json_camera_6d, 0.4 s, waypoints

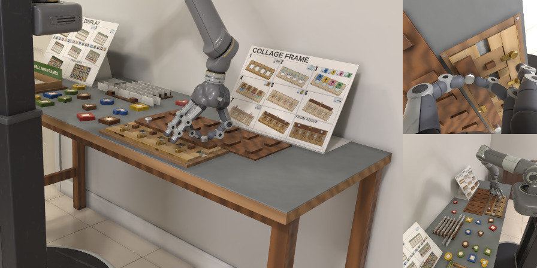R 7 12 1557, -18 95 27, -92 -6 -38, 19, tips 0 -23 157, 30 106 171, 0 19 159, -30 106 171. Base. Camera 539, 6 -95 -32
{"arm": {"position": [0.007, 0.012, 1.557], "rotation": [0.347, 0.315, -0.884, -0.921, -0.062, -0.384], "gripper": 0.019, "thumb": [0.000, -0.023, 0.157], "index": [0.030, 0.106, 0.171], "middle": [0.000, 0.019, 0.159], "ring": [-0.030, 0.106, 0.171]}, "base": [0.000, 0.000, 0.000]}

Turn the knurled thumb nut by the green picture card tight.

{"arm": {"position": [0.007, 0.012, 1.558], "rotation": [-0.311, 0.284, -0.907, -0.933, -0.271, 0.236], "gripper": 0.004, "thumb": [0.000, -0.022, 0.156], "index": [0.030, 0.105, 0.171], "middle": [0.000, 0.017, 0.158], "ring": [-0.030, 0.105, 0.171]}, "base": [0.000, 0.000, 0.000]}
